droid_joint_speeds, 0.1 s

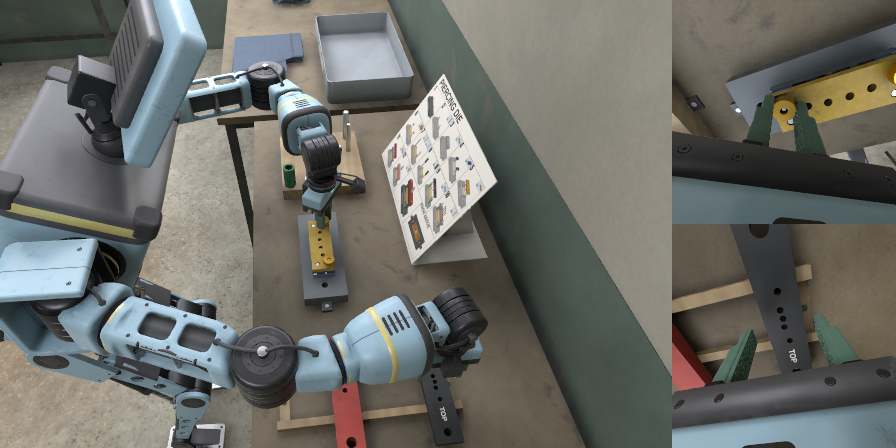R joints 116 30 -87 45 87 -89 -74, 677 -339 888, 0 0 -100, 100 0 0, 66. L joints 116 24 -88 99 88 -91 43, 495 71 901, 0 0 -100, -53 -85 0, 23. Torso joints 383. Base. Camera 446 -709 1757, 7 66 -75, 99 -11 -1

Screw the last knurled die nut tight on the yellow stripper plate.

[0.00, 0.00, 0.00, 0.00, 0.00, 0.00, 0.00, 0.40, -0.02, -0.05, 0.03, -0.07, 0.01, -0.10, -2.25, 0.88, 0.000, 0.000, 0.000, 0.00]
